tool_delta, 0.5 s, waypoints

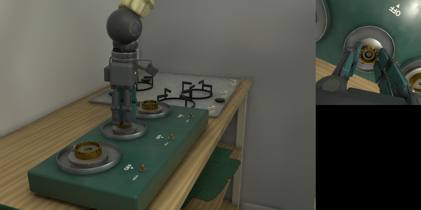R -93 310 834, -5 100 1, -16 0 -99, 37. Camera 417, 0 32 95, 100 1 0

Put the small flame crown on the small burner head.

R500500503500500500512
